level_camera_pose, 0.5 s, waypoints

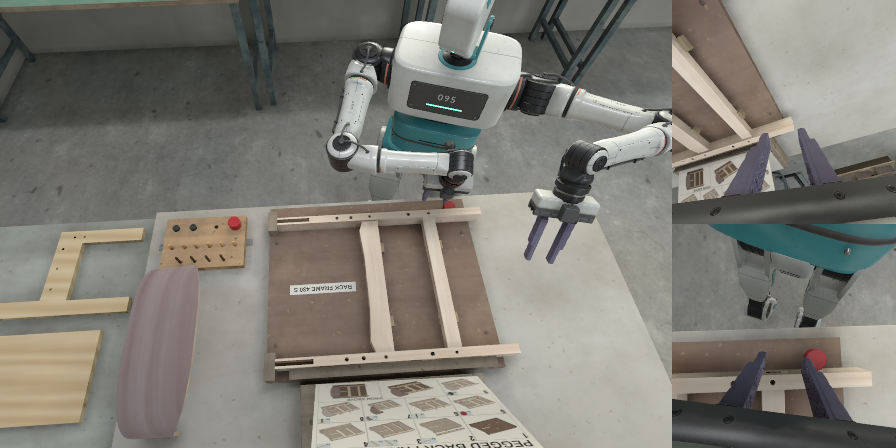R 312 1005 641, 1 97 25, 99 2 -11, 54. L 502 853 374, -9 87 -49, 98 0 -18, 43. Base. Camera 1911, 0 88 48, 100 0 0
R578751410501597525599502489054 L625713343491587451598500482043 B500500500

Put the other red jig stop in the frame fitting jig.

R530750406506598519577508436054 L626713344491587451598500482043
